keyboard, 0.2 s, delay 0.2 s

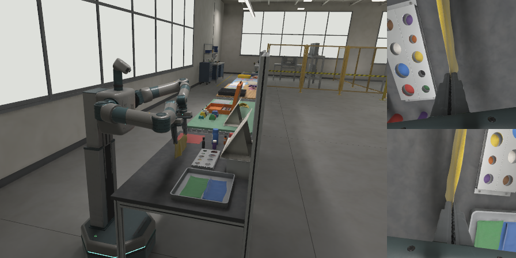R -105 643 1794, 13 99 -3, 95 -14 -27, 2. L -43 642 2004, 13 99 -3, -95 13 28, 2. Base. Camera 832, 1 29 96, 100 -3 0

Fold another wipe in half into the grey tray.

R> d6 s42 k1 l2 z2 L> d6 f1 s42 k1 l2 x1
